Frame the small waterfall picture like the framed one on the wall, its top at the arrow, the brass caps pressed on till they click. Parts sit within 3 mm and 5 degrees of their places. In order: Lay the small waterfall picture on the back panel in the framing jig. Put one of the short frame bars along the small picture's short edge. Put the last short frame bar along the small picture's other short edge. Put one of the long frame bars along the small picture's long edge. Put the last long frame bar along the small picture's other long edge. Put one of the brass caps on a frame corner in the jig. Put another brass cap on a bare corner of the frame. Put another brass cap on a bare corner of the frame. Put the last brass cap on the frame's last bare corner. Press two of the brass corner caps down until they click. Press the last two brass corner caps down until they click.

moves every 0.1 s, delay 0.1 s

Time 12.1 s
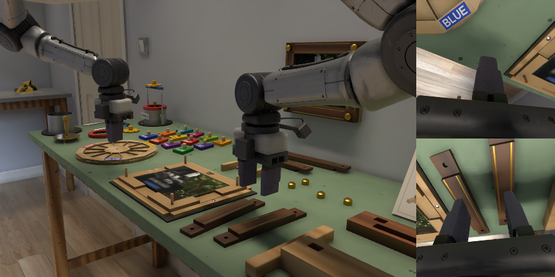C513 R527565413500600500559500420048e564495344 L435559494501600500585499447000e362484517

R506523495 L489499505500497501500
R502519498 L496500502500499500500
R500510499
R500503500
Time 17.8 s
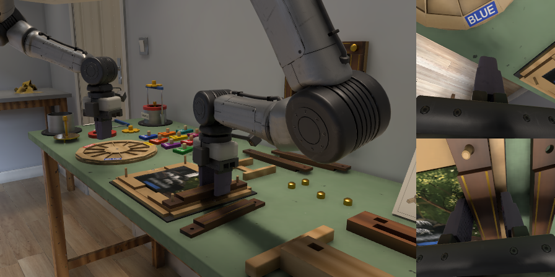C513 R505575439500600500561500421045e543521367 L429559496500600500588500452000e356481516

hold
hold
R500493499
R502486496
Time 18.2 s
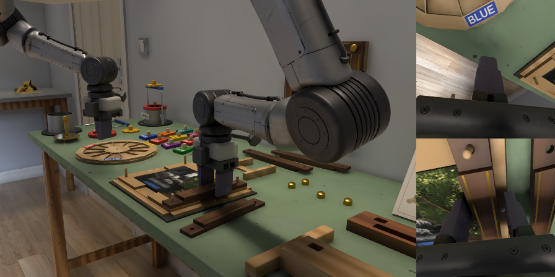C513 R505574439500600500561500421048e543521368 L429559497500600500588500452000e356481516

R509486481500498500500
R516491465499495500500
R519498457499493500500
R518504461500493500500
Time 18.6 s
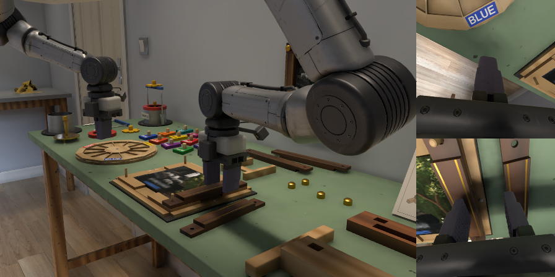C513 R509569429500600499565500424048e548516361 L429559496500600500588500452000e356481516

R511510476
R504513491
R500509499
hold
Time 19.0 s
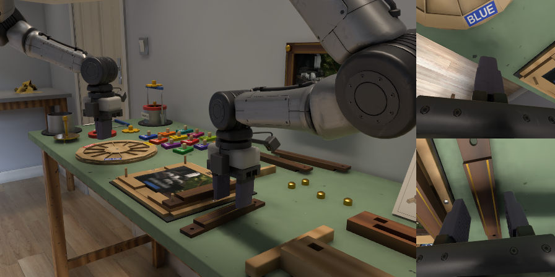C513 R513574420500600500569500427048e553509352 L429559497500600500588500452000e356481516

hold
R501505500
R501510500
R501512500
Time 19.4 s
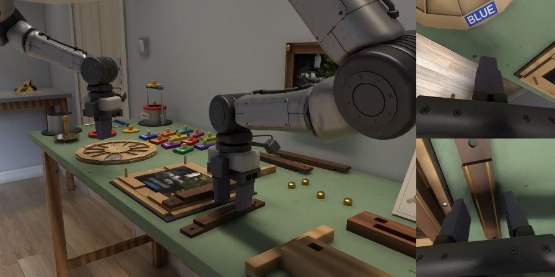C513 R513575420500600499569500427048e553509352 L429559496500600500588500452000e356481516

R501512500500501500472e500501502
R501508500
hold
hold
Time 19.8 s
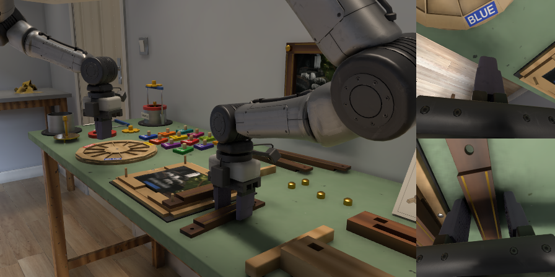C513 R514579420500600499568500427048e553510353 L429559497500600500588500452000e356481516

R500500500
hold
hold
hold
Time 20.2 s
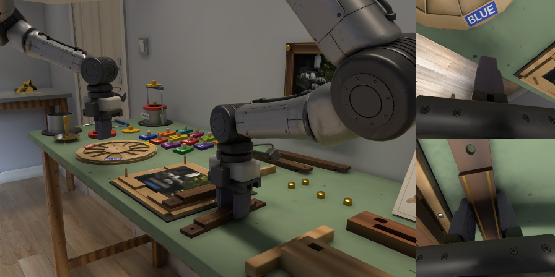C513 R514579420500600499568500427031e553510353 L429559497500600500588500452000e356481516

hold
R500493500
R500485501
R499473502
R496466506
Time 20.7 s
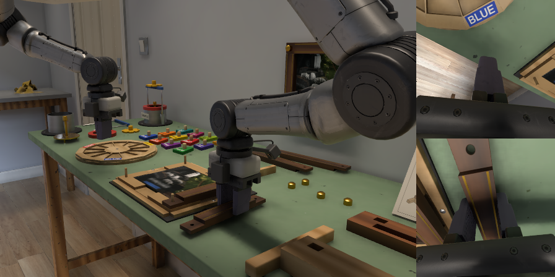C513 R514576421500600499568500427031e553509353 L429559497500600500588500452000e356481516

R487471519500501500500
R478483533500502500500
R472493542500502500500
R470499545500502500500
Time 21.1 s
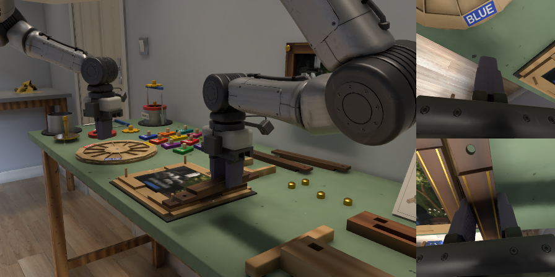C513 R509565428500600500567500426031e550514358 L429559496500600500588500452000e356481516

R470501545500502500500e471526546
R471501545500502500500
R471501545500502500500
R470501545500503500500
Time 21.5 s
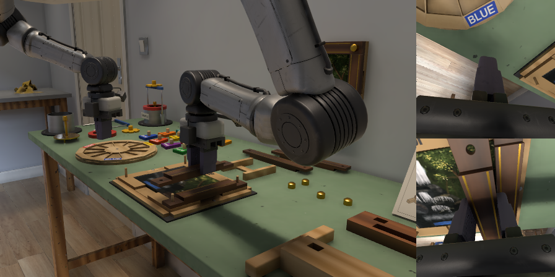C513 R496565447500600499565499424031e537525378 L429559497500600500588500452000e356481516

R471501543
R475501538501502500500
R482500528
R488500517
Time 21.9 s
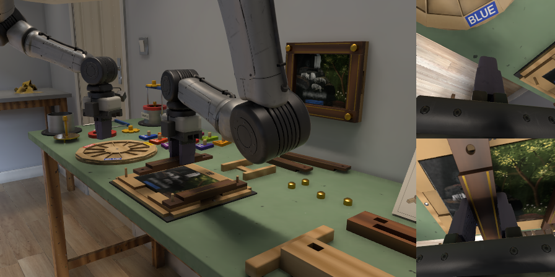C513 R484566465500600499562499421031e524530395 L429559497500600500588500452000e356481516

R495500508
hold
hold
hold
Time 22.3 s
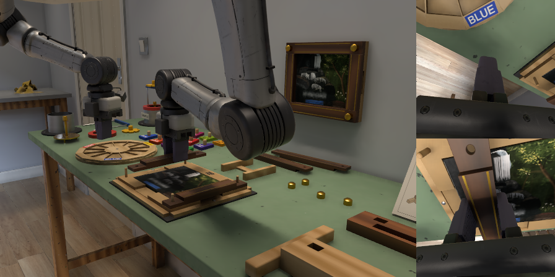C513 R481566470500600500562500421031e521530400 L429559497500600500588500452000e356481516

R496501504500501500500
R492501510e495499512
R486502517
R484503522499500500500
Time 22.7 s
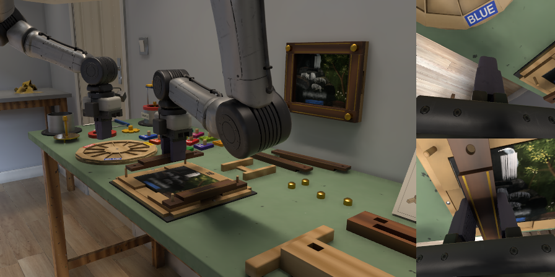C513 R479566473500600500561500421031e520530402 L429559496500600500588500452000e356481516

R483503522
R485502518
R492503510
R497505504
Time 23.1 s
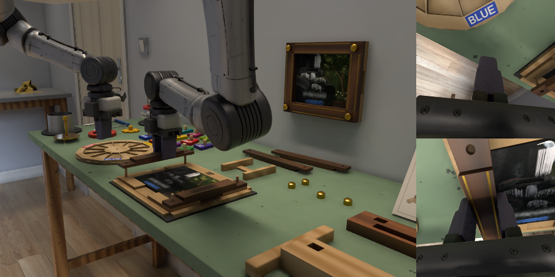C513 R472567481500600499561499421031e513529411 L429559497500600500588500452000e356481516

R500507500
R500506500
hold
R500501500
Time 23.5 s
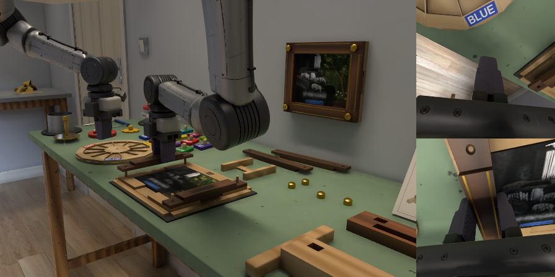C513 R472570482500600499561499421031e512529412 L429559496500600500588500452000e356481516

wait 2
R500502500
R500504500
R499508500
R499510500
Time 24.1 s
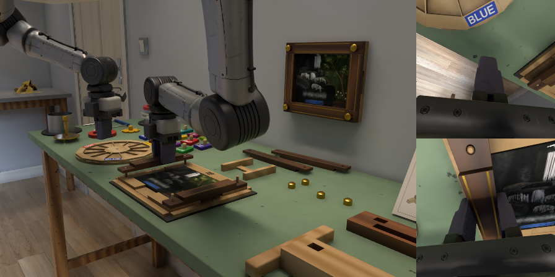C513 R472571482500600499561499421031e512529412 L429559497500600500588500452000e356481516

R500508500
R500505501500501500517
R500503501
hold
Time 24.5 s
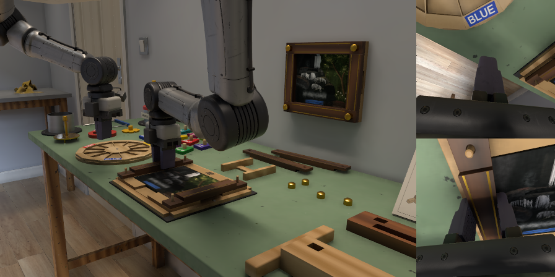C513 R472574482500600499560499420031e512529411 L429559496500600500588500452000e356481516

hold
R500500500
hold
hold
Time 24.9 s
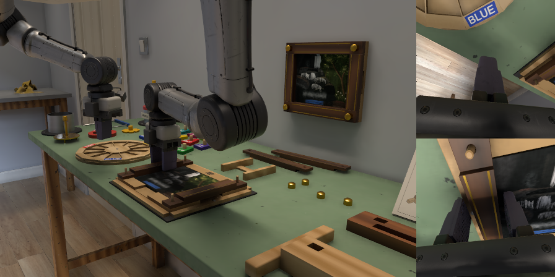C513 R471575482500600499560499420048e511529411 L429559497500600500588500452000e356481516

hold
R500492500
R501484501500499500500
R508476505500495500500
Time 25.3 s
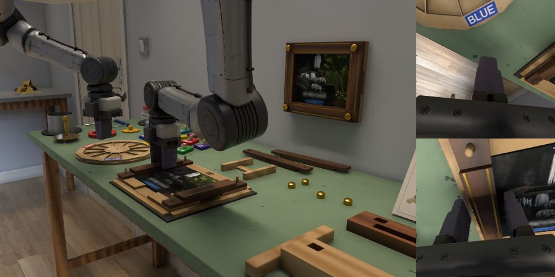C513 R472573482500600499560499420048e511529411 L429559496500600500588500452000e356481516

R517473510500489500500e520494513
R532481517500480500500e533490518
R545493523500472500500e542485520
R551499526500468500500
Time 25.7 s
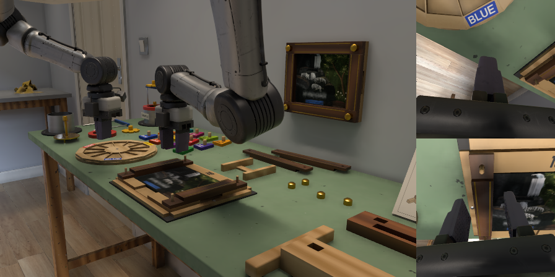C513 R481564487500600499576499435048e519527416 L429559497500600500588500452000e356481516

R551499527500467501500
R551500527500467501500 L500500500
R551500526500467500500
R551500526501467500500
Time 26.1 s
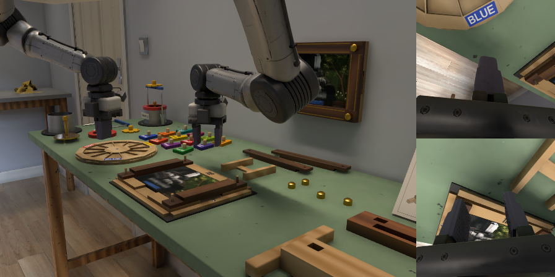C513 R503564499500600499598500479048e537518425 L429559497500600500588500452000e356481516

R550500526501467500500
R551500526500467500500
R550500526500467500500
R547501525501467501500
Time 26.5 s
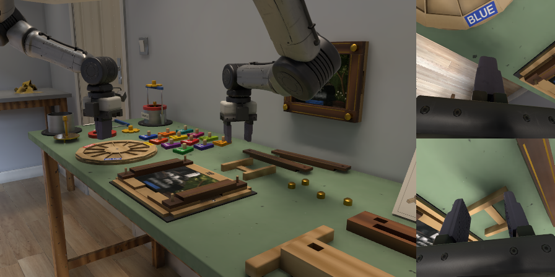C513 R525564510500600499596500527048e549508432 L429559496500600500588500452000e356481516

R542504522501470500500
R530513515500479500500
R517521509500490500500
R506523503
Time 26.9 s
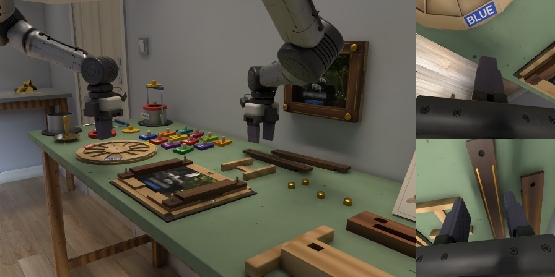C513 R541568518499600500580501560048e552500439 L429559497500600500588500452000e356481516

R501519501
R499511500
hold
hold
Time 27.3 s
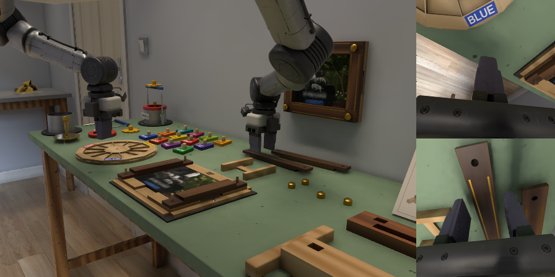C513 R542574519500600500580500561048e548501442 L429559497500600500588500452000e356481516

R500500499500499500500
hold
R500500500
R500501500
R500504500500501500500
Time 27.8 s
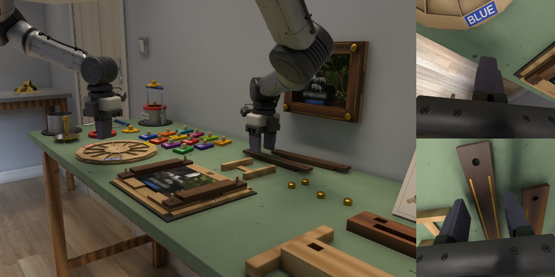C513 R541574518500600500579500561048e548501442 L429559497500600500588500452000e356481516

R500509499
R500511498500501499500
R500511498500501499472
R500507499
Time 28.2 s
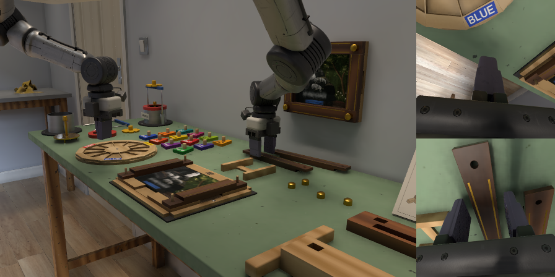C513 R542577518500600500580500560048e547502442 L429559497500600500588500452000e356481516

R500503500
hold
hold
R500500500
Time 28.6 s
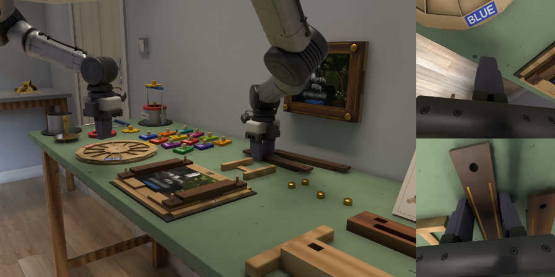C513 R542579518500600500580500560033e546503442 L429559497500600500588500452000e356481516

hold
hold
hold
R500494500
R500485500
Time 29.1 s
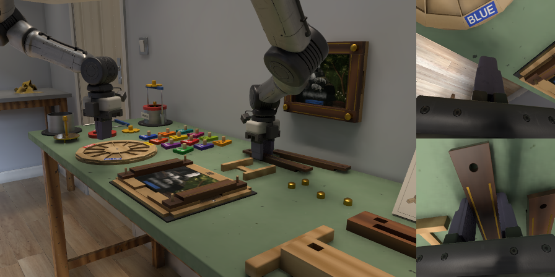C513 R542579518500600500580500560031e546503442 L429559497500600500588500452000e356481516

R499473499
R495466497
R483471487e517498486
R470482478e513504482
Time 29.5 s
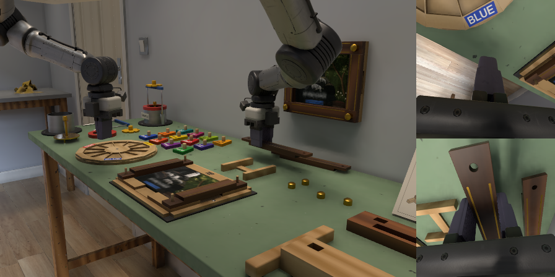C513 R540567517501600501580499560031e551501439 L429559497500600500588500452000e356481516

R461494470
R458500468
R458503468499499500500
R458503469
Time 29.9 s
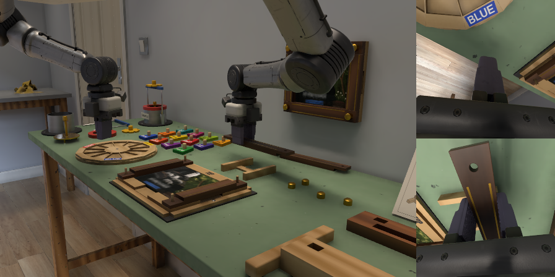C513 R524565504501600500580499560031e554505431 L429559496500600500588500452000e356481516

R459502470
R463502472
R473501480
R484500488
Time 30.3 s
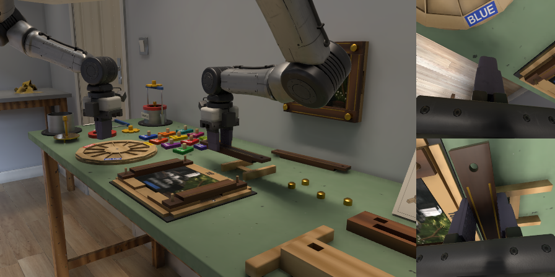C513 R507566492501600500580500561031e551511424 L429559496500600500588500452000e356481516

R493500495
hold
hold
hold
hold
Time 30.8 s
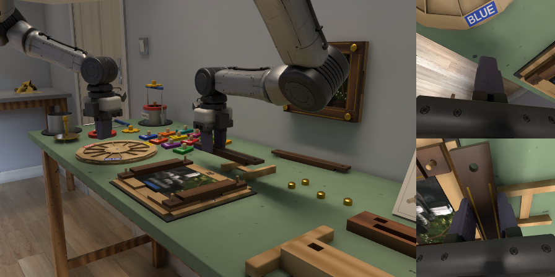C513 R504566490501600500580500561031e550512423 L429559497500600500588500452000e356481516

hold
R496501497
R490503493
R483506487
R479507484501500500500
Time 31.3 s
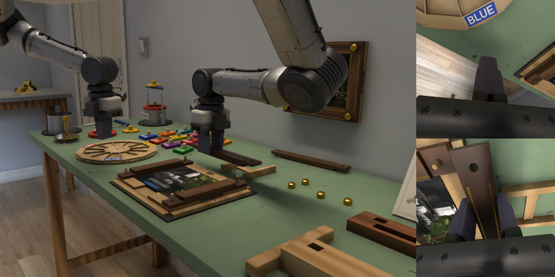C513 R502566488501600500580500561031e549513422 L429559497500600500588500452000e356481516

R479507484
R483506487
R490506493
R497506498
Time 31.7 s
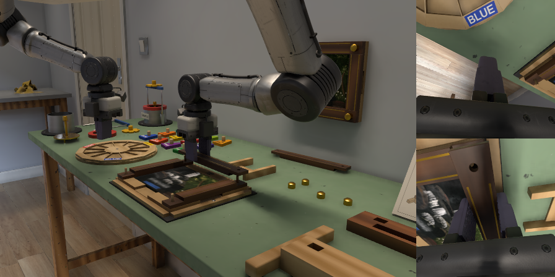C513 R494569482501600501580499561031e546516419 L429559496500600500588500452000e356481516

R500506500
R501505500
R500505500
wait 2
R500500499
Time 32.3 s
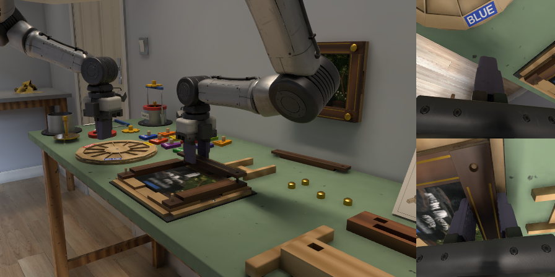C513 R493571482501600500580499561031e545517419 L429559496500600500588500452000e356481516

R501495500
R507490505
R515488512
R521490517
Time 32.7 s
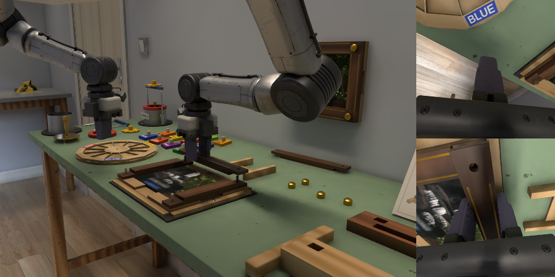C513 R495568483501600501580499561031e546516419 L429559496500600500588500452000e356481516

R523494517
R518497513
R512498509
R505499504
